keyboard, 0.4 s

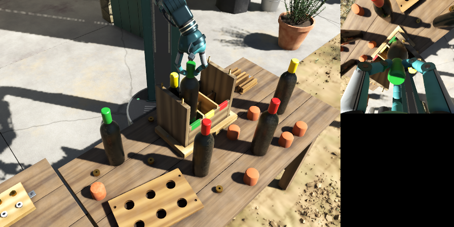R 73 649 847, 1 100 -1, -83 1 55, 26, tips 0 -21 151, 18 10 150, -19 11 151. Base. Camera 1037, 0 72 70, 100 0 0

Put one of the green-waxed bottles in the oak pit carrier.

> a2 f70 w5 x15
